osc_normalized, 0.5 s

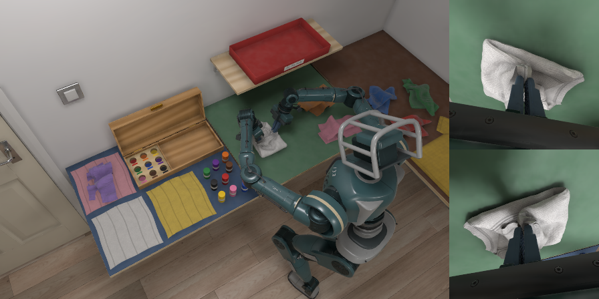R 518 -92 66, -1 36 -93, -97 23 10, 4. L 542 4 63, -18 -30 -93, 96 -24 -11, 4. Base. Camera -69 864 1570, 38 -39 -84, -70 -72 2

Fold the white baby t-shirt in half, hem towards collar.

[0.049, -0.010, 0.050, -0.026, -0.117, 0.001, 1.00, 0.050, -0.009, 0.049, -0.025, -0.117, 0.000, 0.89, 0.000, 0.000, 0.000]
